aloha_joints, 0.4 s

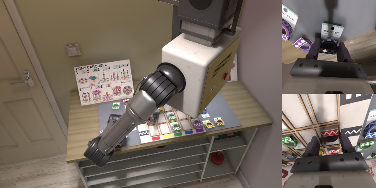R joints 30 23 -88 95 31 -76 -61, 296 -52 59, 1 0 -100, 64 77 1, 60. L joints 26 39 -76 95 38 -68 -18, 347 201 52, 0 0 -100, -98 -20 0, 50. Torso joints 707. Base. Camera -315 715 1183, 49 -54 -68, -77 -64 -5
[0.459, 0.674, -1.321, 1.651, 0.657, -1.190, -0.322, 0.54, 0.520, 0.405, -1.529, 1.666, 0.546, -1.321, -1.063, 0.64, 0.707, 0.000, 0.000, 0.000]

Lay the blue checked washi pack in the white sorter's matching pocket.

[0.425, 0.641, -1.313, 1.814, 0.583, -1.339, -0.122, 0.53, 0.466, 0.564, -1.570, 1.916, 0.473, -1.376, -0.950, 0.64, 0.707, 0.000, 0.000, 0.000]
